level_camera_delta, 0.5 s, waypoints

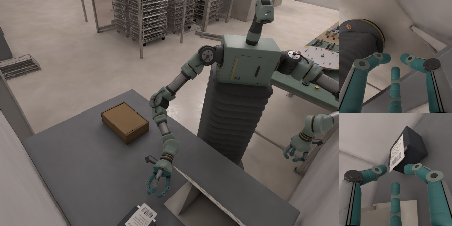R -21 883 461, -31 17 -94, 5 99 16, 36, tips 0 -26 146, 23 13 147, -22 13 147. L 668 857 655, 0 100 0, 49 0 -87, 21, tips 0 19 146, 16 -9 147, -16 -9 146. Base. Camera 976, 3 67 74, 100 -5 0

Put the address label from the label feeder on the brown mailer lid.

R487518437500497500499t500501500i500500500m500500500 L500500500500500500501t500500500i500500500m500500500 B500500500
